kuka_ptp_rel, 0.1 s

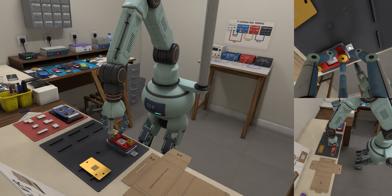R joints -9 30 108 -2 34 158, 450 73 49, 0 0 -100, -84 -54 0, 37, tips 0 -26 147, 23 13 146, -23 13 147. Torso joints 255. Base. Camera 929 559 514, -75 -52 -41, -59 80 6

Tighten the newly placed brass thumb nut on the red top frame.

PTP_REL {A1 -0.02, A2 0.01, A3 0.00, A4 -0.07, A5 0.00, A6 -10.98}
GRIP(36.7)
